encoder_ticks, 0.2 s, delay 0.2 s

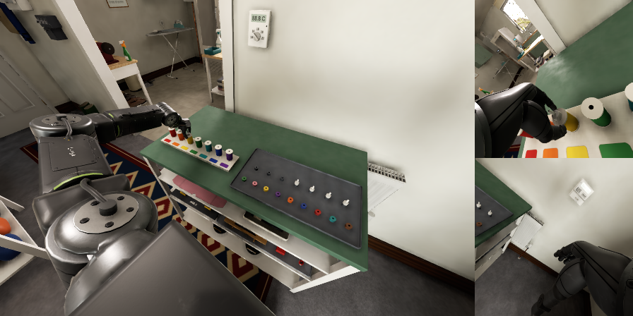R joints -64 76 92 125 87 -81 21, 375 -427 283, 0 0 -100, 100 0 0, 81, tips 13 -10 103, 18 89 104, 3 90 105, -11 90 102, -24 88 86. L joints 67 89 -86 79 71 -36 35, 467 636 73, 4 2 -100, -86 -52 -4, 19, tips 12 -18 104, 12 -61 105, 6 -37 59, -8 -34 53, -18 -33 47. Torso joints 737. Base. Head 38 46. Camera 115 49 559, 55 43 -72, 61 -79 0
1320,2911,3096,3467,3042,1121,2285,81,13,-10,103,18,89,104,3,90,105,-11,90,102,-24,88,86,2811,3059,1074,2949,2854,1638,2445,19,12,-18,104,12,-61,105,6,-37,59,-8,-34,53,-18,-33,47,737,0,0,2048,2478,2569

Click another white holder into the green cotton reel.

1321,2911,3096,3467,3043,1120,2285,81,13,-10,103,18,89,104,3,90,105,-11,90,102,-24,88,86,2827,3075,1095,2970,2867,1605,2417,16,12,-20,104,12,-59,105,6,-37,62,-8,-34,55,-18,-33,50,737,0,0,2048,2477,2569
